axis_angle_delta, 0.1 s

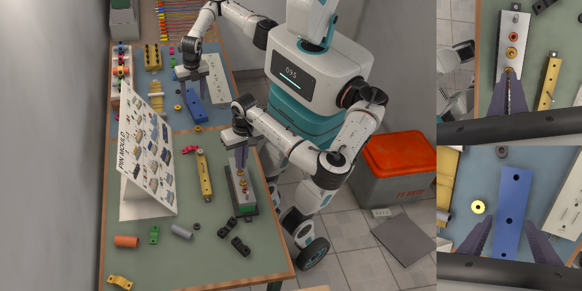R 296 -382 54, 0 0 -100, -97 24 0, 66. L 389 64 118, 0 0 -100, 98 -18 0, 5. Base. Camera 933 717 1110, -39 -56 -73, -82 57 0

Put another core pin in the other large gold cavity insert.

right position: 0.0 0.0 0.0
left position: 0.0 0.0 -1.8; rotation: -0.71 -0.70 0.08 0.1; gripper: 0.0
base: 0.0 0.0 0.0
